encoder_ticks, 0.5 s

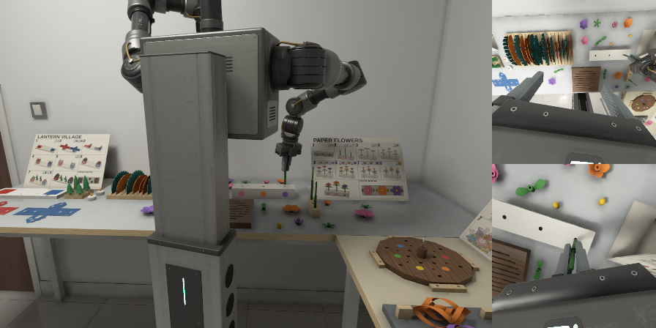R joints 90 22 -117 102 -52 -12 122, 519 -128 138, 15 16 -98, 71 -70 -1, 9. L joints 147 25 -124 104 -73 48 161, 471 228 543, 0 0 -100, 0 -100 0, 110. Torso joints 854. Base. Camera -741 -369 474, 92 32 -24, 32 -95 -1
3073,2296,712,3208,1452,1913,3436,9,3724,2329,635,3234,1221,2589,3879,110,854,0,0,2048

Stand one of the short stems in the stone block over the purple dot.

3024,2285,693,3161,1492,1891,3398,6,3723,2329,635,3234,1221,2588,3880,110,854,0,0,2048
